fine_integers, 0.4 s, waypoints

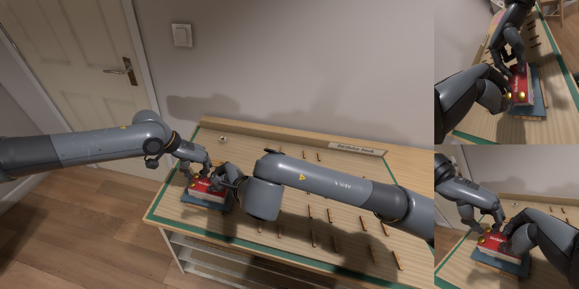R 457 25 93, 14 60 -79, 97 -23 0, 14, tips 17 32 124, 25 62 124, 6 62 125, -13 40 66. L 492 80 89, -1 1 -100, -23 97 1, 22, tips 17 -26 124, 25 -64 125, 6 -65 125, -13 -41 60. Base. Camera 132 3 559, 73 2 -68, 3 -100 0
45653,2487,9306,-20724,-16343,-7112,1399,1709,3178,12396,2488,6215,12447,560,6239,12477,-1312,4031,6637,49176,8031,8881,3687,-31135,-211,2171,1694,-2628,12397,2508,-6426,12459,560,-6470,12502,-1332,-4106,5991,0,0,0

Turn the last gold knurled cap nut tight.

45682,2464,9022,-20745,-16311,-7044,1489,1703,3178,12412,2477,6197,12441,560,6499,12588,-1314,4047,6702,49135,7899,8814,10645,-29567,-74,0,1656,-3108,12345,2478,-6025,12486,560,-5952,12449,-1350,-4034,6724,-2,0,1
